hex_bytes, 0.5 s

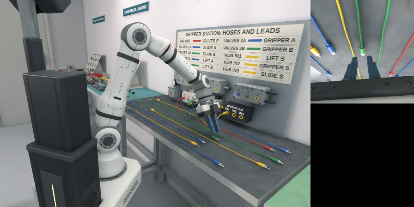R 278 364 780, 28 87 -42, 83 1 56, 21. Base. Camera 408, 1 30 95, 100 -2 0

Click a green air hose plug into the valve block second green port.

8A881E9067E48167F2CE2800800800
